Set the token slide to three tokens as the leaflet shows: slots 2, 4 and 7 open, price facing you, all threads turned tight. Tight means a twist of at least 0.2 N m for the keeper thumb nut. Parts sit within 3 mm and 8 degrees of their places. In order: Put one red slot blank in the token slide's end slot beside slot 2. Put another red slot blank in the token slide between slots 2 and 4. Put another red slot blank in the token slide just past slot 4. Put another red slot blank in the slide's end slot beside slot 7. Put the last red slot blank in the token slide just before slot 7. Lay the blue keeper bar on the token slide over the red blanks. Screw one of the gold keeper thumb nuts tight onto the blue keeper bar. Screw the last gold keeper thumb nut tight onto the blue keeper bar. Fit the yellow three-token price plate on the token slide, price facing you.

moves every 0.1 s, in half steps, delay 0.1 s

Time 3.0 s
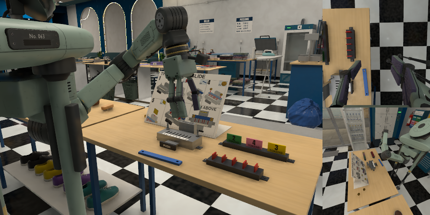C514 R518542414519597487438501421076e462517493

R527526529495464492489e488516517
R525526530495462492500e490518517
R527528529497462492490e491514513
R525526530499462492500e499522512
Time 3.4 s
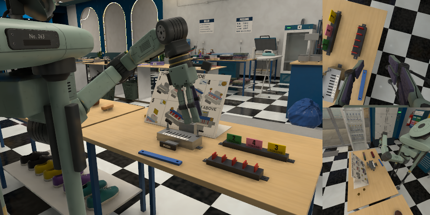C514 R523548420527596489462501407062e458519497

R525526530499462492490e505528512
R527528529497462490500
R527526529499464490489
R525526530501462492500
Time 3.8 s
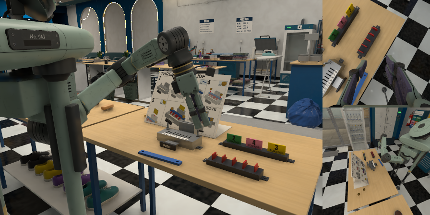C514 R529553426535594496489500401048e458523499

R525526530501462492490e498496500
R527526529501462490500e512518501
R525526530501464492490e516526502
R525528530501462492500e514512497
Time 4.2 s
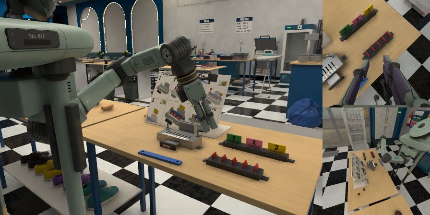C514 R534559433540591507516501401035e458524499

R525526530503462492490
R525526530505462491500
R523526530505464491491
R521530526503462492500
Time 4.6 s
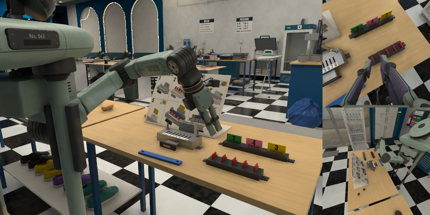C514 R540565439541589520542501409022e461524498

R516530522503462492500
R512530515505464493500
R507528509505464493500
R502526504506468495500
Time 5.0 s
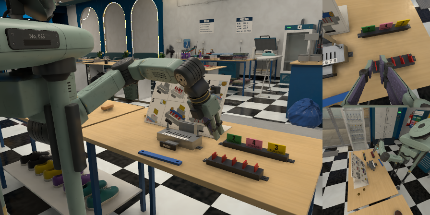C514 R543571444539586533565500424016e464523495

R500520502506476495500
R500512500504486498500
hold
hold
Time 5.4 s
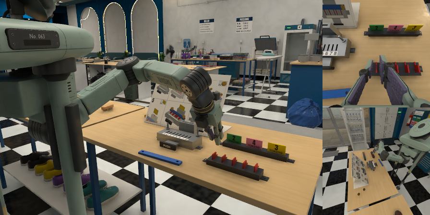C514 R544575444535583543578500437016e469522491

R498514498
R495530494
R495546492
R495552492498500500500
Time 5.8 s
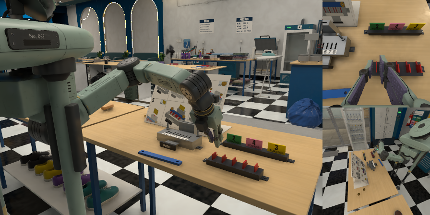C514 R543578444534583543578500437016e469523491

R498550496
R500538500
R500520500
R498508498
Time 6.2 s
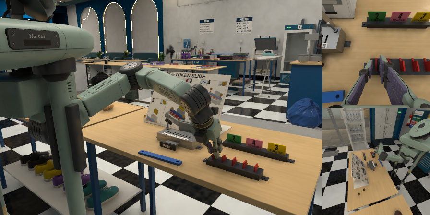C514 R543588443534584542578500437016e471528491

hold
R500500500500500500484
hold
hold
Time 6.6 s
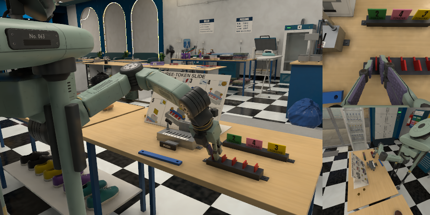C514 R543589443535584542578500437015e471528491

hold
hold
hold
hold
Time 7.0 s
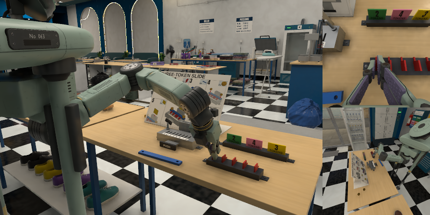C514 R543589443534584542578500437003e471528491

hold
hold
hold
R500486500
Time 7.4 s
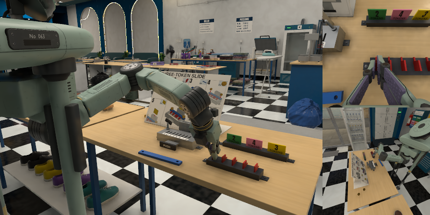C514 R543589443534584542578500437003e471528491

R500468500
R498442502
R493426509e482474502
R481432528
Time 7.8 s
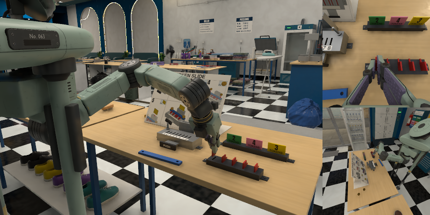C514 R543580443535584542578500437003e470525491

R467458550
R451480574
R441492591
R437500593
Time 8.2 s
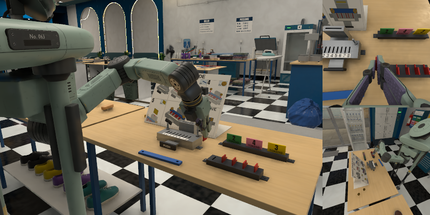C514 R535572455535584542578499437003e459522498

R438502595
R437500593
R437500593
R436500595e389530534
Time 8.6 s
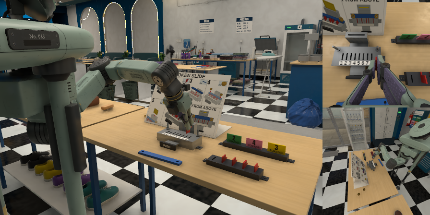C514 R522572474535584542578499437003e437524509

R436502595
R439502589
R448504580
R462514556
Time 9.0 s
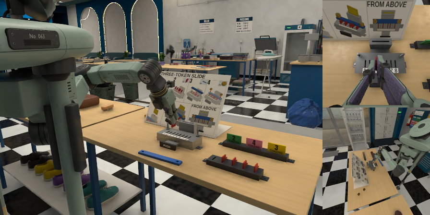C514 R509572493535584542578499437003e414531515

R478524535
R490532517
R497530506
R498522500
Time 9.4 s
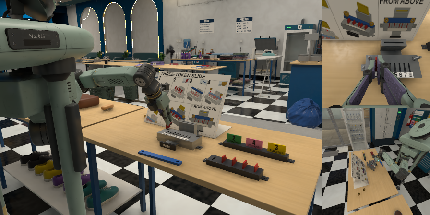C514 R504577500535584542578500437003e404535516

hold
hold
hold
R500504500
R500510498
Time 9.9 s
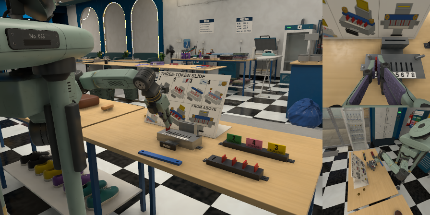C514 R504579500534584542578500437003e403536516

R500516498
R500518500
R500518500
R500516500
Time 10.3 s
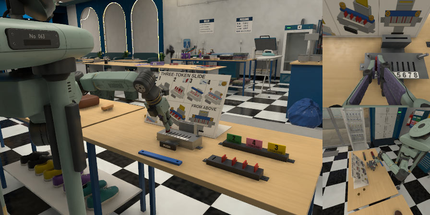C514 R504583500534584543578500437003e403538516

R500512498
hold
hold
hold
R502500500500500500510
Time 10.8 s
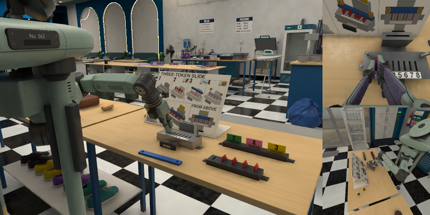C514 R504585500534584542578500437003e404539516

R500500500500500500507
R500500500
hold
hold
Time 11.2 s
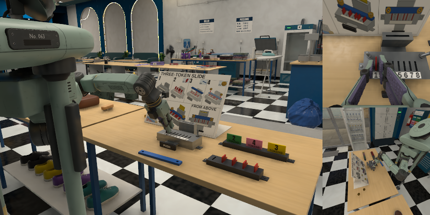C514 R504585500534584542578500437013e404539516

hold
R500486500
R502470498
R512460483
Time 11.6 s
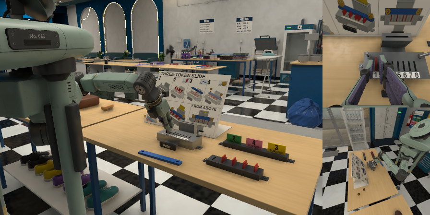C514 R504583500535584543578500437013e404538516

R526462463
R546476439
R560490421
R565500411
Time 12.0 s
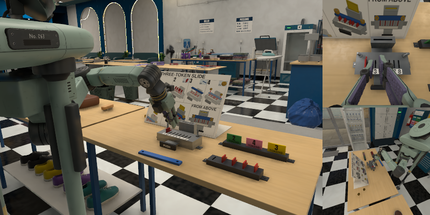C514 R511576490534584542578500437013e413533515

R565500411e616480476
R565500409e617484467
R567500408e614486460
R567500406
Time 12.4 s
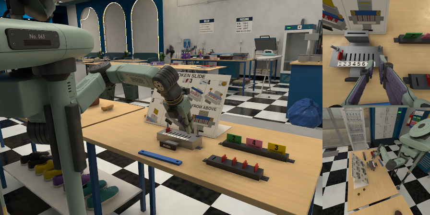C514 R525576472534584543578500437013e437528511

R567500408500502500503
R565500411
R565500409
R561500415500500498500
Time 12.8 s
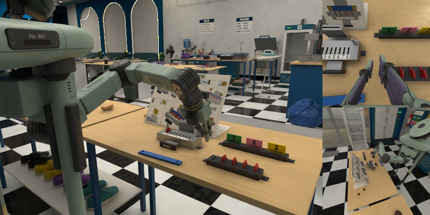C514 R539576453534584543578501437016e459525499

R554504424
R540514443
R524524465
R512532485
